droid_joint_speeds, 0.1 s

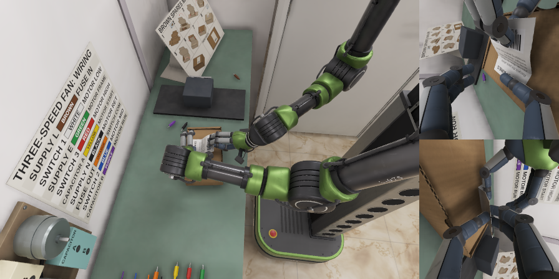R joints -45 -8 103 -23 -78 48, 494 -8 962, 93 -6 -37, 38 5 93, 0, tips 0 -6 144, 12 6 146, -12 6 146. L joints -8 17 76 22 -95 -69, 567 -5 959, 6 -87 -50, -22 47 -85, 43, tips 0 27 144, 12 -33 146, -12 -33 147. Torso joints 756. Base. Camera 425 430 1706, 9 -52 -85, -99 -12 -4

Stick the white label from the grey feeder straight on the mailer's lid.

[0.01, 0.01, -0.01, 0.00, 0.00, -0.01, 1.00, 0.000, 0.000, 0.000, 0.000, 0.000, 0.000, 0.000, 0.000, 0.000, 0.00, 0.01, -0.02, 0.00, 0.00, 0.00, 0.59, 0.000, 0.023, 0.003, 0.000, 0.000, 0.000, 0.000, 0.000, 0.000, -0.001, 0.000, 0.000, 0.00]
